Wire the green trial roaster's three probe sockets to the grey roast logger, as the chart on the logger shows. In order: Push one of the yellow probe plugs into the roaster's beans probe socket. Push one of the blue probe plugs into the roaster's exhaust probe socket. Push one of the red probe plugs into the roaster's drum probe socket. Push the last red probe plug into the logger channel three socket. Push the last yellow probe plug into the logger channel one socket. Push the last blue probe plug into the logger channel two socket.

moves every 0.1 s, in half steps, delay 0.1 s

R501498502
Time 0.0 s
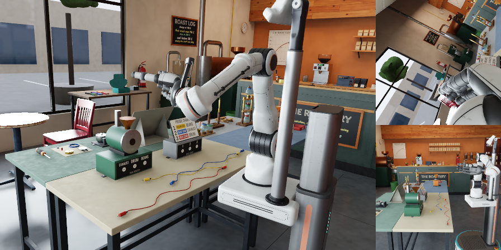C514 R467521520413483545545506589136t521485675i530648677m506649678r482650673l460647646e570506538

B500495500
B499481500
R505498507 B497466500
B496456500
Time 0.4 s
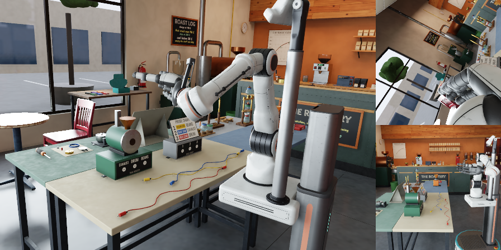C514 R471522525413483546545506589136t521484675i530648677m506649678r482650673l460647646e575506544

B496456500
B497465501
B499482500
hold
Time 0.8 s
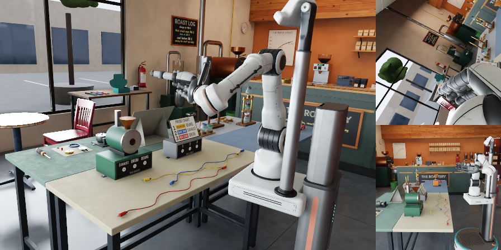C514 R482521538412483545545506589136t521484675i530649677m506649678r482650673l460647646e584506555

hold
hold
hold
hold
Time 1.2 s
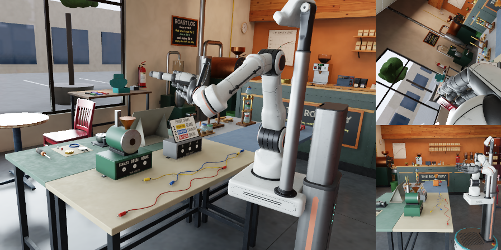C514 R481522536413483545545506589136t521484675i530649677m506649678r482650673l460647646e584506554

hold
R501500502
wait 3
Ri499500500m500496500
Ri497500500m500472496r500482502l500495503
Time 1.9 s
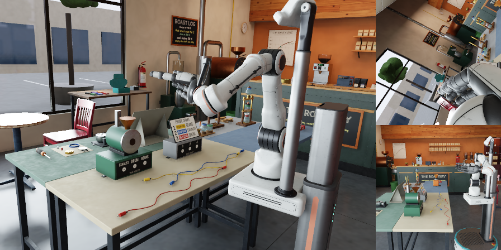C514 R481522537413483545545506589136t521484675i530649677m506649678r482650673l460647646e584506555

Ri494500500m501434475r500445491l503462510
Ri493500499m502425442r502416453l509422491
Rm503451438r504434430l510419448
Rm502484460r502472443l505456435
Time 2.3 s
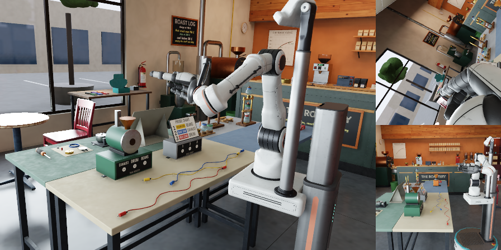C514 R481522537413483545545506589101t521484675i523645677m507569632r484569640l467579646e584506555

Rl500493458
Rm500500495r501500494l499504486
Rt500501500i500501500r501501493l501501493
R498502507503500497500t500506501i500495500l501500496
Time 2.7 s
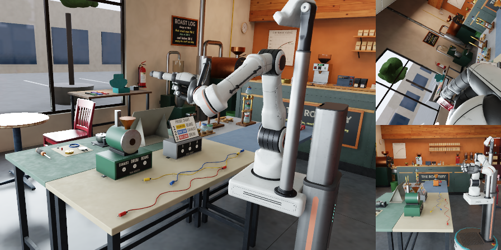C514 R481522537413483545545506589097t521484675i522643678m509562606r486557599l469556588e584506555

R494504513505500492500t500511501i500490500r500500496
R489508523507500485500t500515501i500488500
R486514531511500477500t500513500i500489500
R480518539513500472500t500512500i500488500
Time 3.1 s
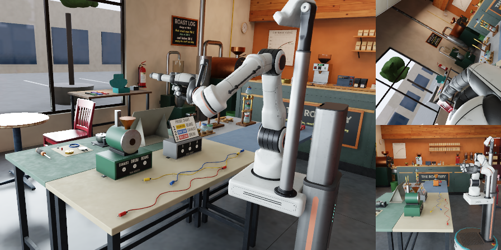C514 R479523540411488545545498589076t522499677i522631678m509562605r486557594l470556585e585505557

R475520543514500467500t500512500i500489500
R473522548512500464500t500512500i500489500
R472526551512498462500t500511500i500488493
R470526553510496462500t500509497i500488487
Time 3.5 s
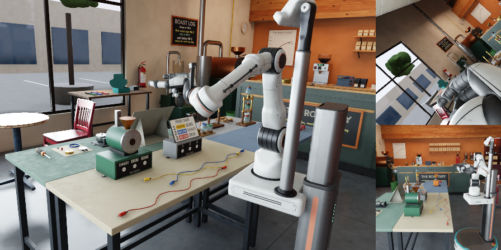C514 R473529549411506544542478588053t522515677i522615678m509562605r486557594l470556585e587504562

R471530555507496461500t500509491i502489480
R471532560505496460500t501510482i502490486
R471534561503494461500t500506487i501490493
R472538563501492461500t500504490i500497499
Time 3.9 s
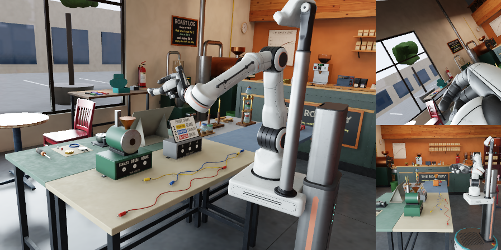C514 R466537561414528543531462587031t523529663i524598657m509562605r486557594l470556585e590503567

R472540563499492462500t501508494i500496500
R475546566495490462500t501507498i500499500
R477550570493490462500t500508500i501490496m500500498r500500498l501500498
R481554571491488463500t500498499i500498500m500500501r499500500l501500500
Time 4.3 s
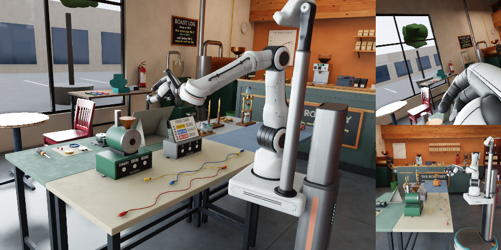C514 R459549575423552536513457589021t523536656i524594657m509562605r486557594l470556585e594502572

R484562572489486464500t501498498m500500501
R489568576486484467500t501503499r500500501l500500501
R492572577483484470500t501511496i501491496m500500498r500501498l500500498
R496578578480484473500t500504500i500501500m500500499r500500499l500500499
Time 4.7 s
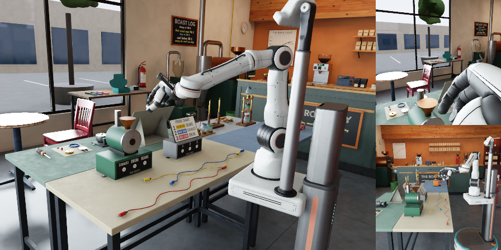C514 R456565590436573523493464593017t524539655i524592657m509562605r486557594l470556585e598502575

R499580575478484476500i499502501m500500501r500500501l500500501
R506584575478484480500i499504502l500500501
R511586572477484485500
R517588570477486489500l501500500
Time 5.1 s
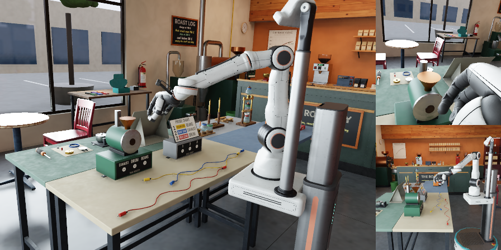C514 R456581603447584506478480595015t524541655i524592657m509562605r486557594l469556585e599501576

R521586571476488494500
R527580575477492500500
R529566575480496503500
R526548567485500505500
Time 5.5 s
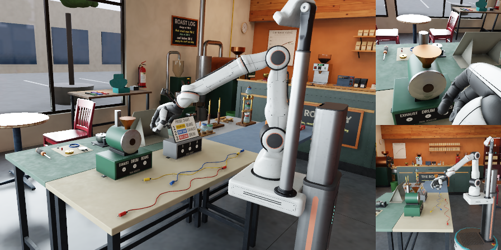C514 R460600617452586485468498595015t524541655i524592657m509562605r486557594l470556585e596502578

R520532556491504505500
R516518537
R508504516500504500500
hold
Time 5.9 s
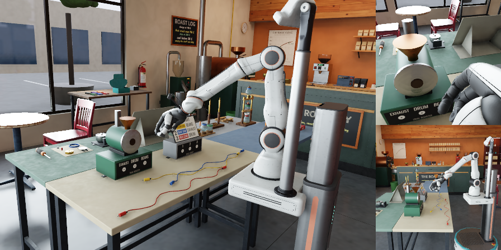C514 R464609628449583478468505595015t524541655i524592657m509562605r486557594l470556585e593502580

hold
hold
hold
hold
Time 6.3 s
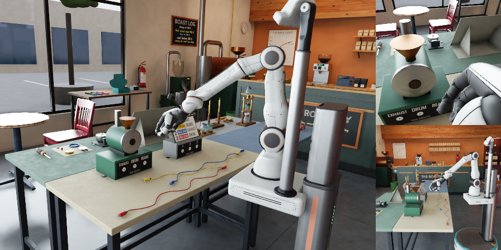C514 R464608628449584479469505595015t524541655i524592657m509562605r486557594l470556585e593502580

R503498501
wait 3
R502502499
R502510499e500512500
R502522499e502526499
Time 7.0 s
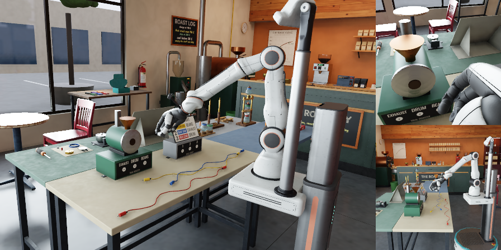C514 R464609628449584479469505595015t524541655i524592657m509562605r486557594l470556585e593502580

R503532501e502536499
R503540501e498540501
R503550501e494542502
R502550499e494542502
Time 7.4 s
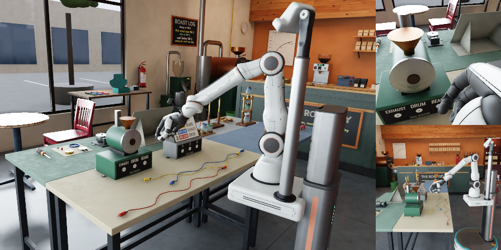C514 R464616628449584479469505595015t524541655i524592657m509562605r486557594l470556585e593509580

R502542499e498540501
R502538499e500540500
R502536499e502540499
R502538499e500542500
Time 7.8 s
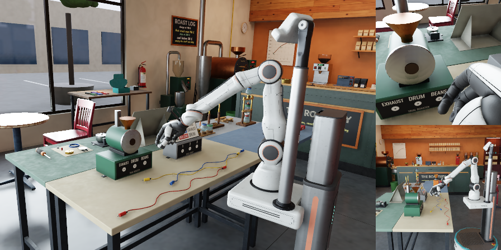C514 R464627628449584479469505595015t524541655i524592657m509562605r486557594l470556585e592520580

R503540501e500540500
R503540501e500540500
R503538501e500540500
R502536499e500540500
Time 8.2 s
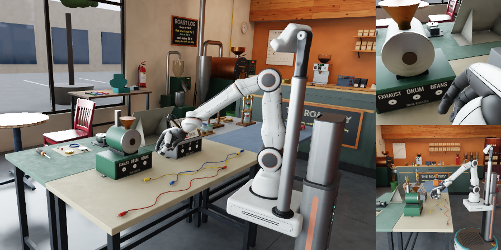C514 R464636628449584479469505595015t524541655i524592657m509562605r486557594l470556585e592529580

R502538499e500540500
R500538500e500540500
R500538500e500542500
R502538499e500542500
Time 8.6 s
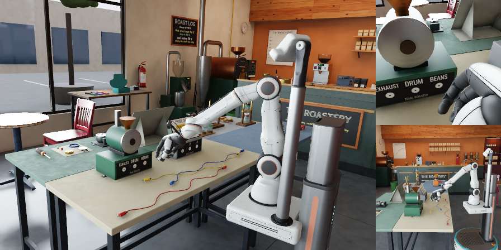C514 R464643628449584479469505595015t524541655i524592657m509562605r486557594l470556585e592535580

R503540501e500542500
R503540501e500542500
R503540501e500542500
R502534499e504542499
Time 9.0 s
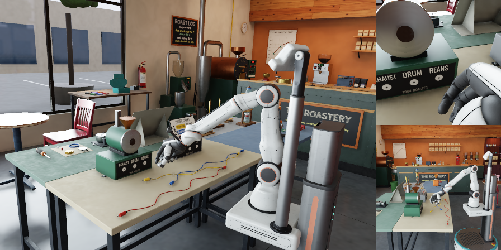C514 R464653628449584479469505595015t524541655i524592657m509562605r486557594l470556585e592546580

R502526499e508540497
R502514499e506526498
hold
hold
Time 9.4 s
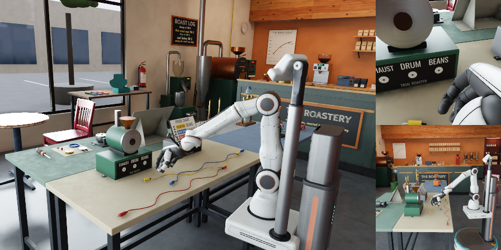C514 R464658628449584479469505595015t524541655i524592657m509562605r486557594l470556585e593552580

hold
hold
hold
R496506499500494500500t500501500i500499500
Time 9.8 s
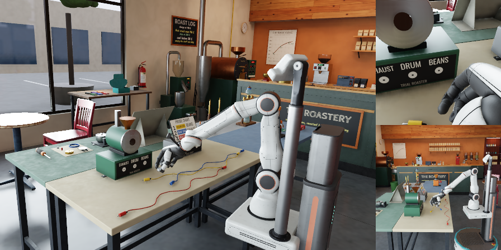C514 R464658628449584479469505595015t524541655i524592657m509562605r486557594l470556585e593552580

R490510502500488500500t501506498i501495498m500500499r500500498l500500498
R488510502500486500500t500502500i500498500m500500501r500500499l500499500
R488508502500488500500t501505498i501495498m500500499r500500499l500500499
R489508500498488501500t500499501i500500501m500500501r500500501l500500501
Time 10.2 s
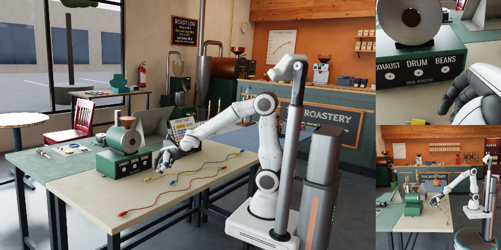C514 R462660628452584475462505592010t524544654i525590656m509561605r486557593l470555584e591552581

R489508500498488501500
R491508503500488500500
R495504504l501500500
hold
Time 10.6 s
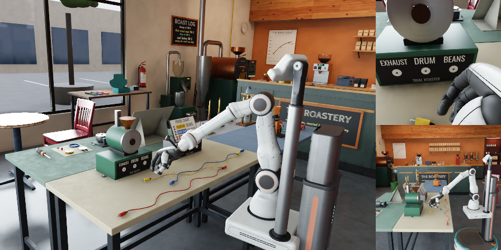C514 R459662628454584471454506589011t524544655i525590657m509561606r486557594l469555585e587553583

R502498499
hold
hold
R495504498501502502500
R490510497501504502500
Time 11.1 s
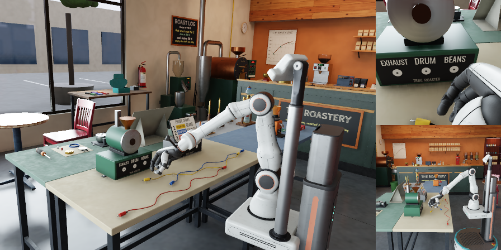C514 R459662628454584471454506589011t524544655i525590657m509561606r486557594l470556585e587553583

R488514496500506500500
R487510498500506500500
R487510498500506500500
R487512498501506502500
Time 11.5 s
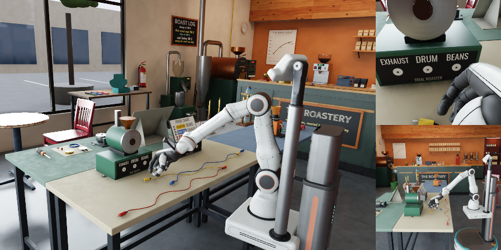C514 R456665627453584472457506590011t524544655i525590657m509561606r486557594l470556585e583554584

R484516497503508501500
R482520498503510501500
R482522498501508502500
R486524497
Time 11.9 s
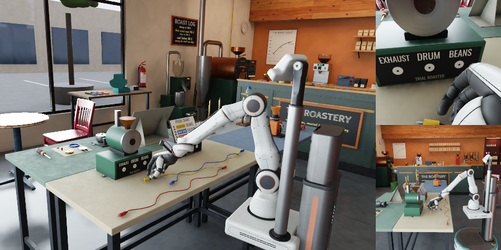C514 R453669627451584475461505592011t524544655i525590657m509561606r486557594l470556585e579555585

R491524499500502500500
R496522499
R499514498
Ri499502501
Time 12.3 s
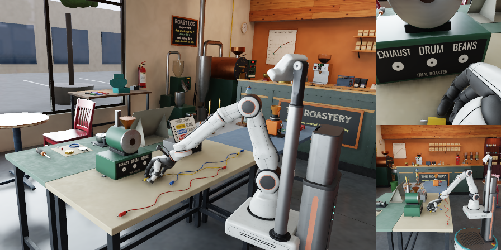C514 R450674627451584476463505593010t524544655i525589656m509561606r486557594l470555584e574556586

R501512497
hold
hold
Rt500501500
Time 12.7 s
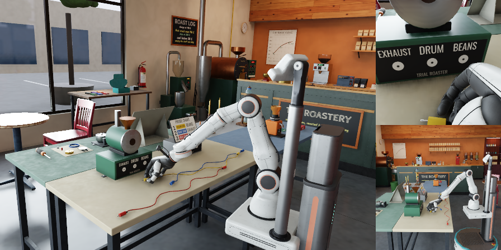C514 R450674627451584478463503593010t524544655i525589655m509561606r486557594l470555584e574556586

Rt500505500i500497501
hold
Rt500504500i500497501
Rt500503500i500497501
Ri500497501
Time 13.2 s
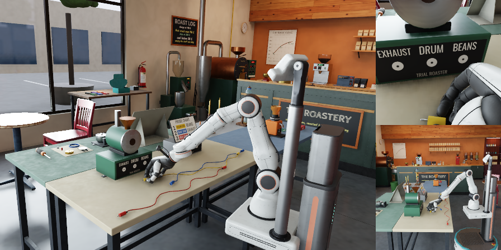C514 R450674627451584478464503593004t525548655i526586655m509561606r486557594l470555584e574557586

Rt499502500i500497501
Rt499499500i499501501
Rt500503499i500498500m500500498r500500498l500500499
Rt500506497i500494498m500499495r500500496l500500496
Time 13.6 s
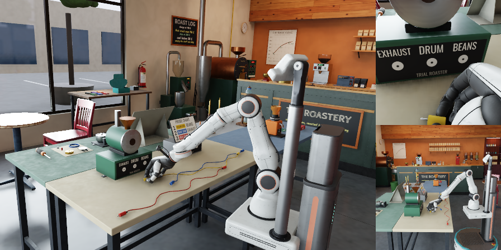C514 R450674627451584478464503593002t525550654i526584655m509561606r486557594l470555584e574557586

Rt500508497i501493498r500500496l501501496
Ri501493498m500500495r500500496l501501496
R502508495m500500495r500500496l501501496
Rm500500496r500501496
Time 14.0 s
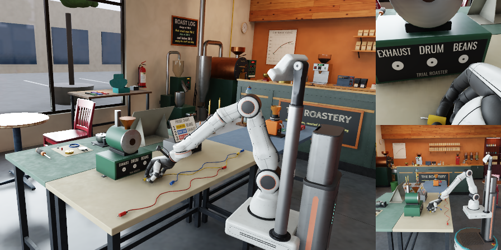C514 R450674627451584477463503593000t525551654i526582654m509561600r486557589l470556580e573557586

Rt500507497m500500496r500501496l500501497
Rm500500496r500501496l500501497
R502500495m500500496r499501496l500501497
R502486495498502505500m500501497r499501497l500501497
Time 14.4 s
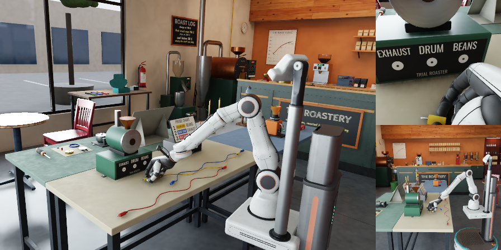C514 R450674627451584477463504593000t525551654i526582655m509561593r486558583l470558575e574557586

R501472497500506506500
R503460501505514507500i501494498m500502498r500502498l500501498
R505458507508524505500t500505498i501495498m500502498
R508458510508532504500r500502499
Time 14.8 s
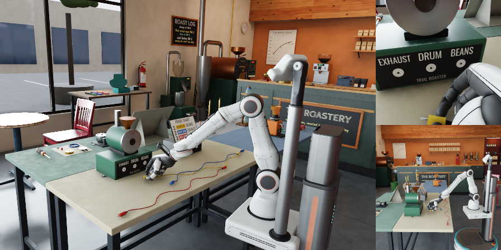C514 R450668627446582483470501595000t525551654i526583656m509563590r486559580l469559572e578555583

R509462518505536502500t500506498r499502499
R511466526505538502500t501507497i501493497
R513474529504538501500t501508497
R513478531504540501500t501508496
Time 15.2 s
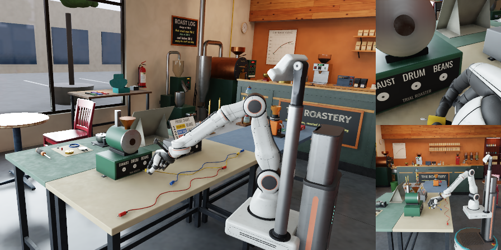C514 R452660633442581502497496600001t525551654i526582656m509564589r485561579l469559572e578555581

R512484532502540499500t500509496i501492497
R512488534499540498500
R512494534499538498500
R512498534499538498500
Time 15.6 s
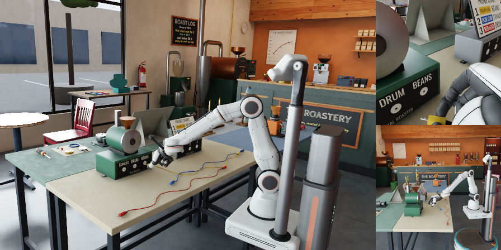C514 R454657640445581519525495597000t525552654i526582656m509564589r485561579l469559572e572557581

R508504533497540499500
R503508533497540497500
R498512529495538498500
R491514527496538499500
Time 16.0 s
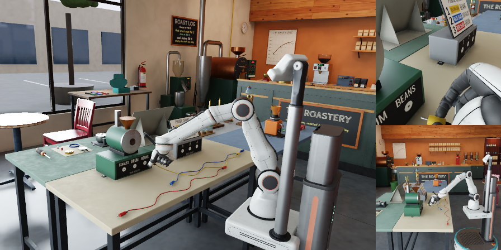C514 R455658648454583532552496585000t524552654i526582656m509564589r485561579l469559572e561562583

R489516521496534499500
R488516515496528499500
R490514512496520501500
R490514512498512501500
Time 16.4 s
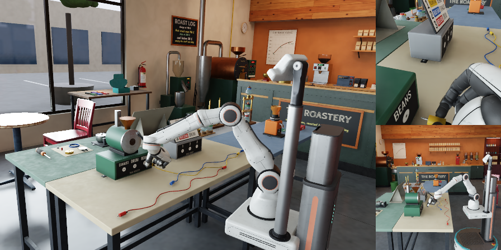C514 R453661652462584539571499571000t524552654i526582656m509564589r485561579l469559572e549569586

R493508509
Rt501508497
R502498499501500502500t501505498i501495498m500500499
Rt501503499i501497499
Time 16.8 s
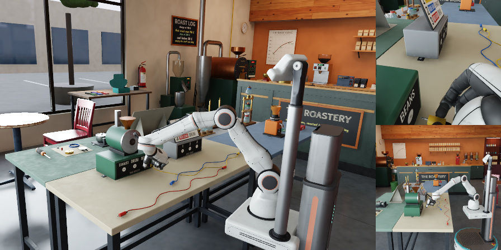C514 R451663654464584540573500568000t524552654i526582656m509564589r485561579l469559572e547571586

Rm500500501l500500501
Rr500500501
R499496504497498499500
R493492511497494497500
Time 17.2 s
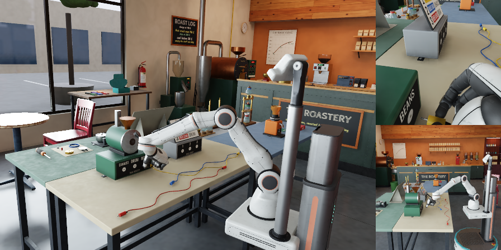C514 R451663654463584540573500568000t525552654i526582657m509564590r485561580l468559572e547571586

R490492512496492495500
R491494510497492497500
R495496508
hold
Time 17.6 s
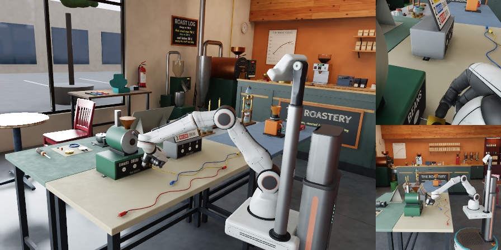C514 R449662656464586536570500572000t525552654i526582657m509564590r485561580l468560573e547571587

R503498501500500500500
hold
Rt501504498i500496498l501499501
Rt501507497i501493497m500500501
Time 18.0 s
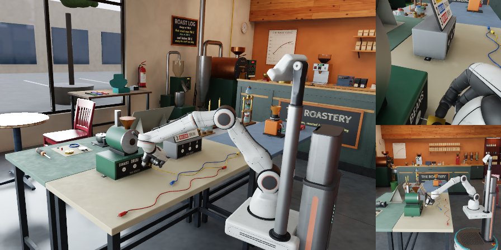C514 R449662656464586536569500572000t525552654i526582656m509564590r485561580l468559573e547571588

R500498500t501508496i501492496m500499500l501500500
R499500503m500500499r500500499
R498500505
R496498506l500500499
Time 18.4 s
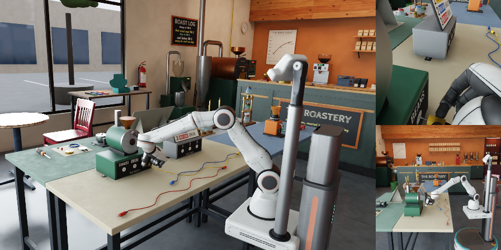C514 R448663656464586536569499572000t525552654i526582656m509564590r486561580l469559573e546572588

R496496506t501508497
R498498505
hold
hold
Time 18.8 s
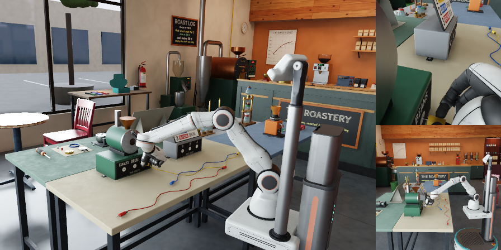C514 R447663657464586536569499572000t525552655i526582656m509564589r486561580l468559572e545573588

R497496503t502510496i502491496
R492494507t502515493i503486492m500500501l501500501
R491494510t503523488i504479487
R490496508t504526485i505475484
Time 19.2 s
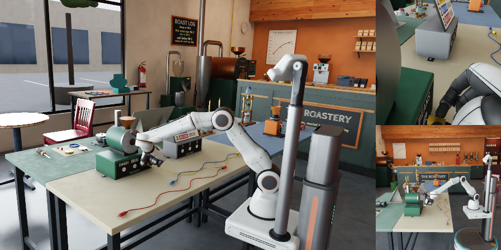C514 R446662658464586536570500572000t524553655i527582657m509564590r486561580l469559573e544574589

R488496509t505529483i505472481m500500499l501500500
R484494510t505530482i505470480
R486496509
R486496509t507529482
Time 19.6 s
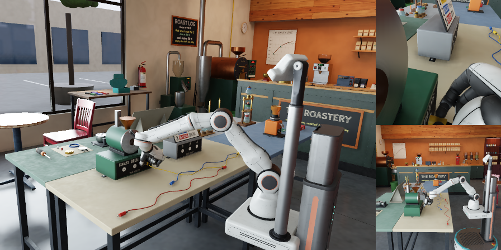C514 R445662659464586536570500571000t522554654i525583657m509564589r486561580l469559573e543575589

Rt507529482i507470480
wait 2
R493496505
R499496503
R502496499
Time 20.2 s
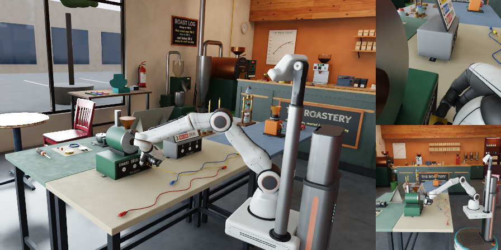C514 R445662659464586536570500571000t522554654i525583657m509564589r486561580l469559573e543575589

R505496496
hold
hold
hold
